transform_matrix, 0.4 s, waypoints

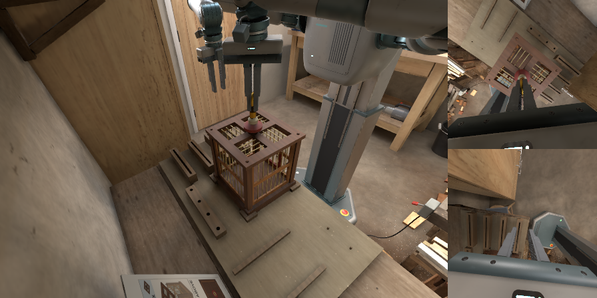R 469 -233 246, 0 0 -100, -100 -8 0, 32. L 536 110 336, 0 0 -100, 75 -66 0, 5. Base. Camera 826 526 623, -31 -69 -65, -87 48 -9
right matrix: 0.075 -0.997 0.003 0.469 -0.997 -0.075 0.004 -0.233 -0.004 -0.003 -1.000 0.246; gripper: 0.032
left matrix: 0.659 0.752 -0.002 0.536 0.752 -0.659 -0.001 0.110 -0.003 -0.001 -1.000 0.336; gripper: 0.005
base: 0.000 0.000 0.000

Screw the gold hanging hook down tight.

right matrix: 0.075 -0.997 0.003 0.470 -0.997 -0.075 0.002 -0.233 -0.002 -0.003 -1.000 0.246
left matrix: 0.990 -0.140 -0.004 0.536 -0.140 -0.990 0.002 0.110 -0.004 -0.001 -1.000 0.335; gripper: 0.000
